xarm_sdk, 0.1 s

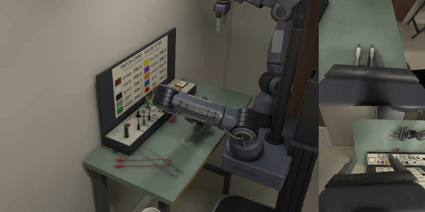R 393 -308 463, -1 0 -100, -10 100 0, 100. L 337 -99 15, -5 -76 -64, -100 6 0, 17. Base. Camera -248 1397 1110, 43 -73 -53, -86 -51 0
right.set_servo_cartesian([392.9, -307.7, 463.3, 179.8, -0.4, -174.4])
right.set_gripper_position(773)
left.set_servo_cartesian([336.7, -98.7, 15.4, 179.9, -50.0, -93.5])
left.set_gripper_position(135)
base.move(0.0, 0.0, 0.0)

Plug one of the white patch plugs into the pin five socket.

right.set_servo_cartesian([392.7, -307.9, 463.3, 179.8, -0.4, -174.4])
left.set_servo_cartesian([336.5, -98.8, 14.8, 179.8, -50.0, -93.4])
left.set_gripper_position(0)
base.move(0.1, 0.0, 0.0)
